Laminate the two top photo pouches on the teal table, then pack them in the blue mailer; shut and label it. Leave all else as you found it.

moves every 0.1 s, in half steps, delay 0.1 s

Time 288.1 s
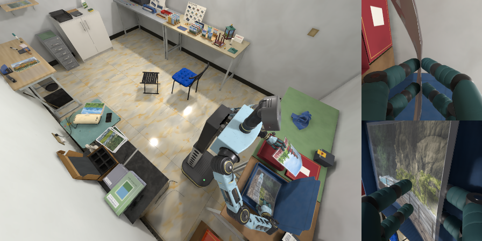C559 R670789238540574553455567441023t518480631i519519631m481519631r481481631e585710231 L720751334575507435505400496000t519506633i519491632m481491632r481505632e612730406

R477474479 L409506432508500509500
R473466478498500501500 L409506432508500509500
R469460476497500503500 L409506432507500510500
R463456477494500505500 L409508434507500510500
R455458476492500506500 L411508432507500510500
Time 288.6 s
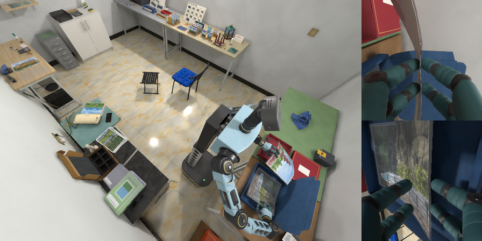C559 R665783233540575552455566440023t518480631i519519631m481519631r481481631e578705225 L702753320576516437512401490000t519506633i519491632m481491632r481506632e603726404

R442466477489502509500 L418510432508502509500
R429474479486504511500 L426512433508502509500
R420482481483504514500 L434516433506502508500
R415488484483504516500 L441518433506502508500
R415490484483504516500 L441518431506502508500e500512471
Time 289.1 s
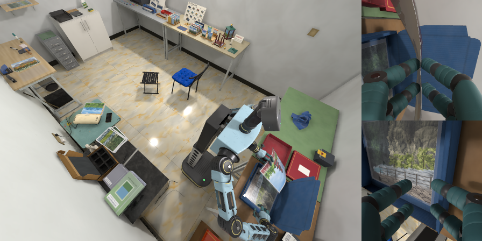C559 R652777228535583544449556435023t518480631i519519631m481519631r481481631e564697220 L686755306575524438518403485000t519506633i519491632m481491632r481506632e597725396

R421492485483504516500 L443518431506502508500e520522483
R438492490486504513500 L442520433506502508500e534530489
R458496494491502510500 L444520436506500508500e536532485
R478498498 L444520436506500508500e532530476
R490498499 L444518434506502508500e534530470
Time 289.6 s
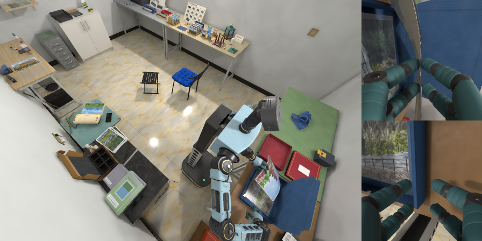C559 R638776225529589534442545432023t518480631i519519631m481519631r481481631e555692218 L675760291573530439523405480000t519506633i519491632m481491632r481506632e602730392

L446518434506502508500e539532468
L450516442506502508500e541532468
L461514455e535524473
L472508469503502505500e525516478
R499498504498500499500 L484504483
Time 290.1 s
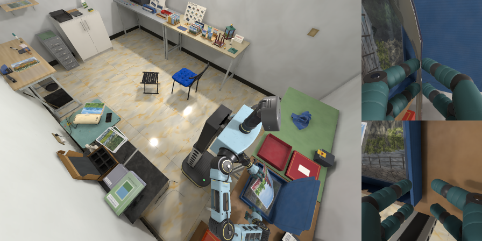C559 R637776225528590534442544431023t518480631i519519631m481519631r481481631e555691218 L665763278572536440527407476000t519506633i519491632m481491632r481506632e609736385

hold
hold
hold
hold
hold
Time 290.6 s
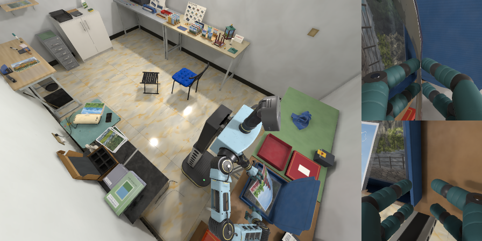C559 R637776225528590533442544431023t518480631i519519631m481519631r481481631e555691218 L663764277571537440528407476000t519506633i519490632m481491632r481506632e609736385

hold
L500500506
hold
hold
hold
hold
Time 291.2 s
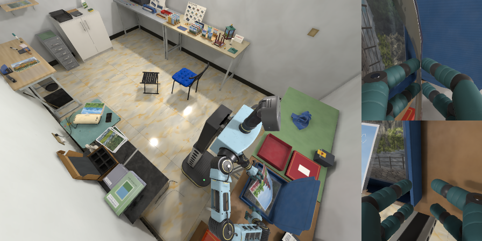C559 R637776225528590533442544431023t518480631i519519631m481519631r481481631e555691218 L663764277571537440528407476000t519506633i519490632m481491632r481506632e609736385

L504504499500498500500
L510506493500496500500
L520512481500492500500e520514468
L529518473500488500500e535522458
L535524466500486500500e548524449
L535526465501486502500e553522447
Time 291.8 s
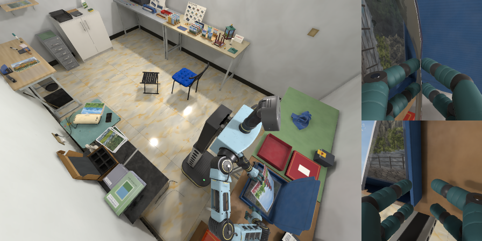C559 R637776225528590533442544431023t518480631i519519631m481519631r481481631e555691218 L667766274574537444529407477000t519506633i519491632m481491632r481506632e614739379

L532530470503488505500e551518453
L523534478505490510500e545514459
L514538487509494513500e530508469
L506540495511498518500e515504477
L500542500513500520500e515502484
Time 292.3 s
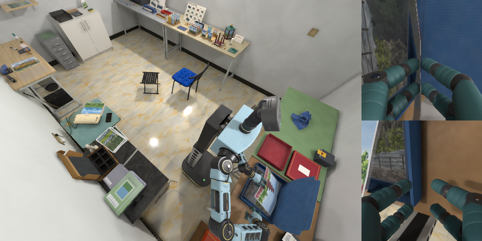C559 R637776225528590533442544431023t518480631i519519631m481519631r481481631e555691218 L672774268576542451535409477000t519506633i519491632m481491632r481506632e622742371

L498544501513500520500e521504485
L499540502513500520500e519504485
L499538504513500520500e513502485
L499532504513500520500e510500486
L497528503513500520500e513500485
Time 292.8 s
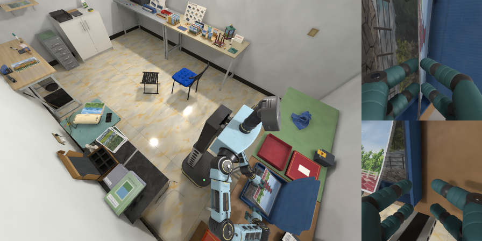C559 R637776225528590533442544431023t518480631i519519631m481519631r481481631e555691218 L672783268569557455548418469000t519506632i519490632m481491632r481506632e625742368

L499526504513500520500e517502486
L499524502511500518500e519502485
L499524504511500518500
L499522502510500517500
L499518504508500515500
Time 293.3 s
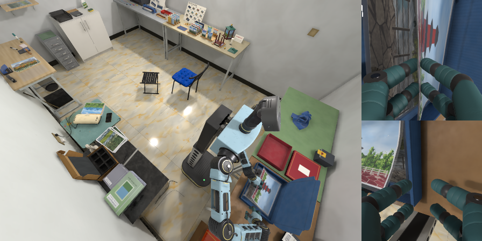C559 R637776225528590533442544431023t518480631i519519631m481519631r481481631e555691218 L672789268561569461558428462000t519506632i519490632m481491632r481506632e628742365

L499512504507500510500
hold
L499502502
hold
L501500502499500502500
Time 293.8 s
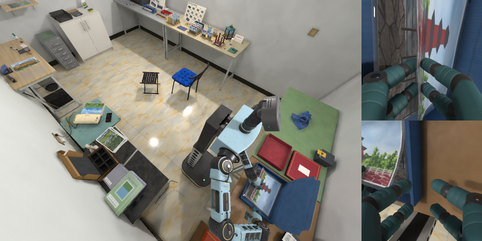C559 R637776225528590533442544431023t518480631i519519631m481519631r481481631e554691218 L671791268557574464562433459000t519506632i519490632m481491632r481506632e628742364

hold
hold
hold
Rt500494500i500506500m500507500r500494500 Lt500475484i500535477m500534476r500468476
Lt500489492i500519489m500519489r500484489
Lt500507498i500499498m500498498r500505498
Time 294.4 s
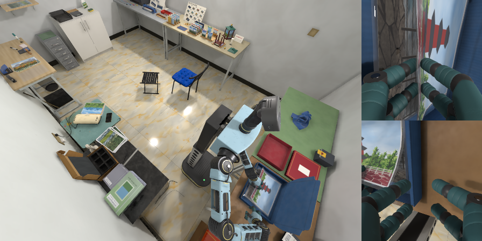C559 R637776225528590533442544431031t518476631i519523631m481523631r481477631e555691218 L671791268557574464562433459000t519506632i519491631m481491632r481506632e628742364

Rm500502500 Lt500513499i500490499m500490499r500513499
Lt500513500i500488501m500488500r500514500
L499498502i500490501
Lt500502500i500496500m500496500r500504500
Li500499500
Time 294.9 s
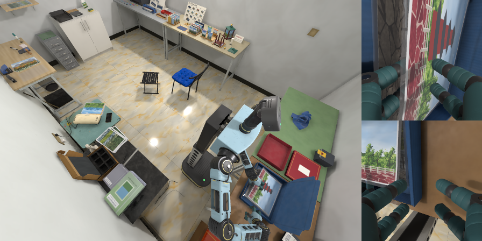C559 R637776225528590533442544431034t518475631i519525631m481525631r481475631e554691218 L672791268556574464562433459023t519520631i519480631m481480631r481520631e628742364

Lm500501500r500499500
hold
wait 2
L499498504
L496496505
L493494508
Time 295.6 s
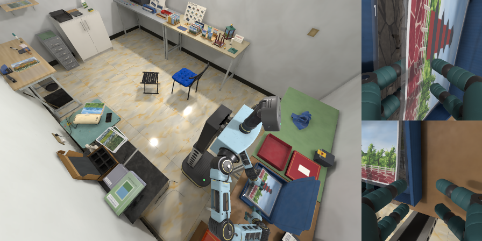C559 R637776225528590533442544431034t518475631i519525631m481525631r481475631e554691218 L671791269556574464562433459023t519519631i519480631m481481631r481519631e628742364

L488490511
L485488514
L480486519
L477488522
L474488524
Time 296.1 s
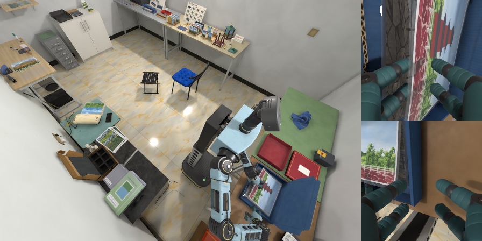C559 R637776225528590533442544431034t518475631i519525631m481525631r481475631e554691218 L668789271556574464562433459023t519519631i519480631m481481631r481519631e626742367

L474484526
L473476528499500498500
L475462528
L478446527497500495500
L488428521497502495500
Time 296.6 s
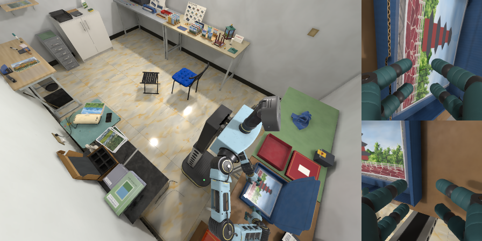C559 R637776225528590533442544431034t518475631i519525631m481525631r481475631e555691218 L663782276557573463561432460023t519519631i519480631m481481631r481519631e623742373

L500414513495502494500
R501500504 L516400503495504494500e495498496
R503500505 L527390493495504494500
R505504510 L535382487495506494500
R510508515498500501500 L539378487496506493500
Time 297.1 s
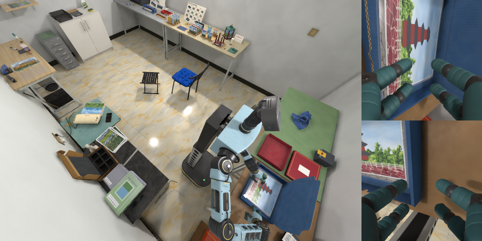C559 R638776225528590533442544431034t518475631i519525631m481525631r481475631e555691218 L666762276558570459558429460023t519519631i519480631m481481631r481519631e622742373

R514514523497500503500 L542378483496506493500e534504447
R518518530497500503500 L547382481497506495500e558504438
R521520533495500503500 L555386475499506498500e582500426
R521522533495500503500 L566390465499506498500e600492415
R523522536494500505500 L575394457500506500500e607480406
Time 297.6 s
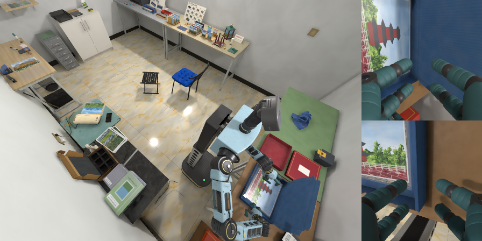C559 R641780230527591531441541430035t518475631i519525631m481525631r481475631e560693219 L676738271558568456554427459022t519519631i519480631m481481631r481519631e635742360

R521522535 L581396453502506501500e614466404
R518518530497500503500 L581400451501506502500e601454404
R514512523498500501500 L579402452501506502500e596444414
R508508517498500501500 L568414459e583444430
L553432470499504502500
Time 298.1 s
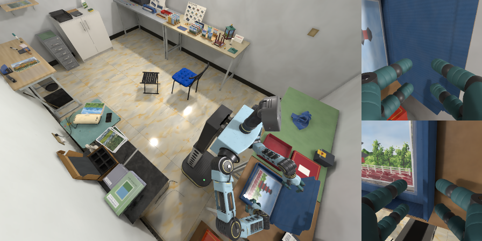C559 R645784235524593529440538429035t518475631i519525631m481525631r481475631e565695219 L693718260556569455553428455022t519519631i519480631m481481631r481519631e656733341

R500500506 L537456482
L519476493
hold
hold
hold
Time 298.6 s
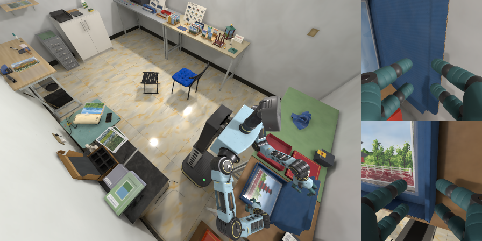C559 R645784236524593529440538429035t518475631i519525631m481525631r481475631e565695219 L697713258555570454553428455022t519519631i519480631m481481631r481519631e660729337

hold
R501506502 L501500502t500506500i500495500m500494500r500506500
R501514504
R501528504 L501500502i500495500
R499540504 L503500503
R499546502 Li500499500
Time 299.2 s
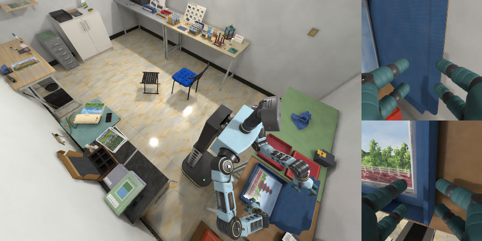C559 R645788236524593529440538429035t518475631i519525631m481525631r481475631e566697220 L697713258555570454553428455033t519525631i519475631m481475631r481525631e660729337

R499546504
R499540502e518516509
R499534504
R499526502
R499518502 L499500504
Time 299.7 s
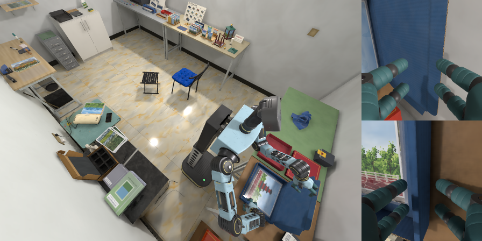C559 R645797236524593529440538429035t518475631i519525631m481525631r481475631e570701222 L698713258555570454553428455034t519525631i519475631m481475631r481525631e660729337

hold
R499504502
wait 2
Rt500505500i500496500m500496500r500505500
hold
Rt500505500i500496500m500496500r500505500
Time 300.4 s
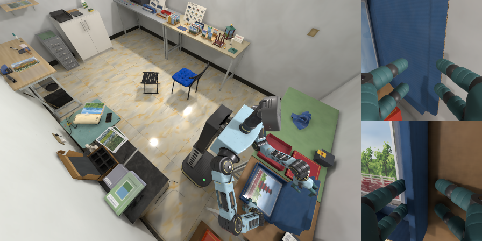C559 R645798236524593529440538429030t518477631i519523631m481524631r481477631e570702222 L698713258555570454553428455034t519525631i519475631m481475631r481525631e660729337

Rt500505500i500496500m500496500r500505500
Rt500505500i500496500m500496500r500505500
Rt500505500i500496500m500496500r500505500
Rt500505500i500496500m500496500r500505500
Rt500505500i500496500m500496500r500505500
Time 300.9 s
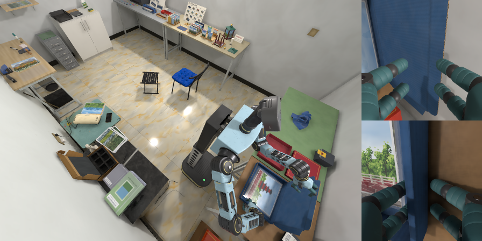C559 R645798236524593529440538429017t518485631i519518631m481518631r481484631e570702222 L698713258555570454553428455034t519525631i519475631m481475631r481525631e660729337

Rt500501500i500496500m500496500r500505500
Rt500499500i500496500m500496500r500505500
Ri500496501m500496501r500503500
Ri500496500m500496500r500500499
Rt500504499i500497499m500497499r500506498
Rt500509497i500490495m500490495r500514494
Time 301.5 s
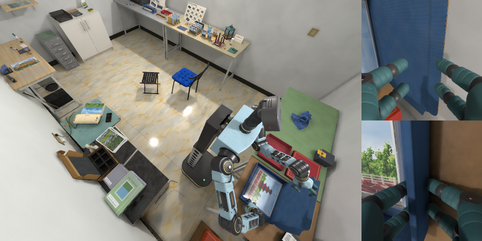C559 R645798236524593529440538429010t518485631i519512632m481513632r481487632e570702222 L698713258555570454553428455034t519525631i519475631m481475631r481525631e660729337

Rt500513495i500484492m500483492r500521491
Rt500512495i500482491m500482491r500521490
hold
Rr500519490
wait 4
R501496504
hold
hold
hold
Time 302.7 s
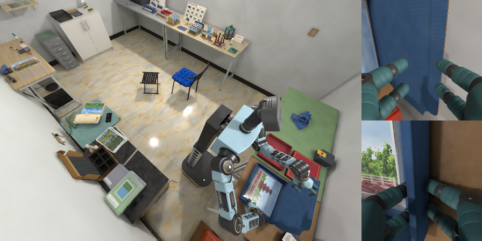C559 R645798236524593529440537429006t518489631i519511630m481511630r481490631e570702222 L698713258555570454553428455034t519525631i519475631m481475631r481525631e660729337

L507500498
L518500489
L533502474e532480491
L547506462e543472490
L554516457e539472488
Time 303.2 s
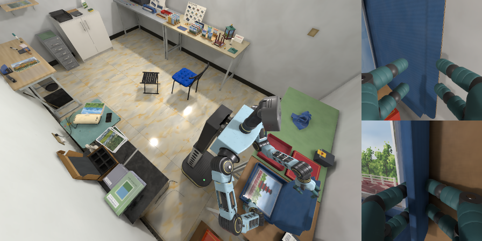C559 R645798236524593529440537429006t518489631i519511630m481511630r481490631e570702222 L702714254555570454553428455034t519525631i519475631m481475631r481525631e664726336

L554524459e524478488
L548534464
L540540470497502497500
L531544478492500491500
L523544486486500483500
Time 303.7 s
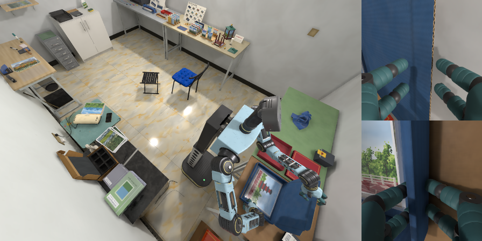C559 R645798236524593529440537429006t518489631i519511630m481511630r481490631e570702222 L712721245556569453552427455034t519525631i519475631m481475631r481525631e667724335

L512540495480500475500
L502534501474502469500
L494526507468502466500
L491520510467502463500
L491516510468500461500
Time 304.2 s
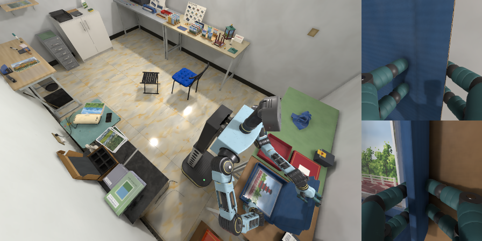C559 R645798236524593529440537429006t518489631i519511630m481511630r481490631e570702222 L713727245568546443535411470035t519526631i519475631m481475631r481527631e665732346

L491516510468500461500r500498500e476532553
L493518508468500461500t500496499i500503500m500504499r500494499e473530548
L493520508468502461500t500490498i500509499m500510498r500485497
L494522507468502461500t500483495i500517495m500518495r500475492
L494522507468502461500t500476492i500525490m500526490r500465486
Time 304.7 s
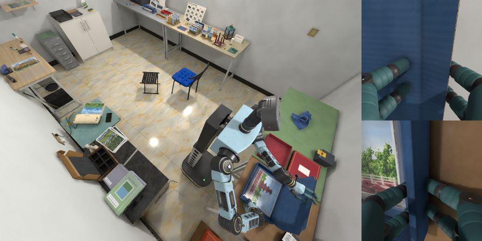C559 R645798236524593529440537429006t518489631i519511630m481511630r481490631e570702222 L712728246576514437511401491032t519527631i519479630m481481629r481527631e661737355

L493526508468502461500t500481494i500522492m500517494r500471489
L493532508468500461500t500492498i500507498m500504499r500485495
L494538507469500462500t500501501i500493504m500492504r500496500
Rt500511495m500484492r500520489 L494538507469502462500t500504502i500487506m500487506r500501501
L494538507472502467500t500503501i500486505m500486505r500501500
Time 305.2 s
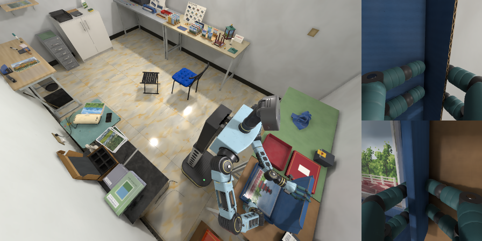C559 R645798236524593529440537429006t518489631i519511630m481511630r481490631e571702222 L710731247575479438484402513011t519521630i519494625m481494625r481521630e660738357

L494538507477502472500t500501501i500487505m500486505r500499500
L496538505483502480500t500499500i500486505m500486505r500498499
L499538504491502487500t500498499i500485505m500485505r500497499
L499536502t500496499
L501532502500500500500i500489504m500489504r500491499
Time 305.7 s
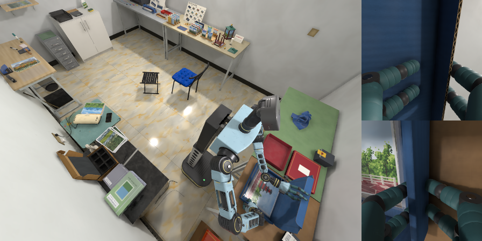C559 R645798236524593528440537429006t518489630i519511630m481511630r481490631e571702222 L709736248570462440471407524029t519533632i519488627m481487627r481533632e663736354

Lt500487498i500496502m500497502r500484497
L501516502503500503500t500479495i500506499m500507498r500472493
L501500502505500506500t500470490i500518491m500519491r500460484
L499484504507500506500t500469489i500521489m500521489r500458482
L496472507507498510500t500478493i500511495m500511495r500469488
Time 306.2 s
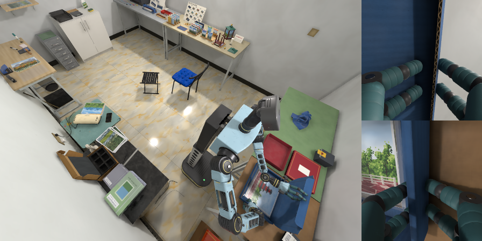C559 R645798236524593529440537429005t518489630i519511630m481511630r481490631e570702222 L709737248571466439474406522000t519511626i519500622m481499623r481509626e663737355

L493448508507498510500t500514505i500476509m500477508r500515505
L480446519509500511500i500475509m500477508r500516505
L468454530509500511500
L455468541511500512500i500490502
L449480547511500514500
